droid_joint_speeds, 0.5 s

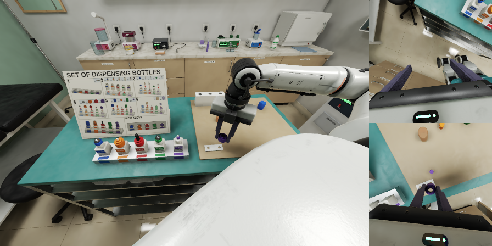R joints 105 90 -102 136 -89 92 -72, 291 -351 85, 0 -1 -100, -88 -47 1, 34. L joints 122 71 -90 121 115 -110 55, 330 310 250, 0 0 -100, 0 -100 0, 128. Torso joints 371. Base. Head -36 46. Camera 135 -47 481, 56 -41 -72, -59 -81 0

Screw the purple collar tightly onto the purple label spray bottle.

[0.15, -0.74, 0.07, -0.21, 0.28, -0.02, -0.19, 0.77, 0.00, 0.00, 0.00, 0.00, 0.00, 0.00, 0.00, 0.00, 0.002, 0.000, 0.000, 0.000, 0.00, 0.00]
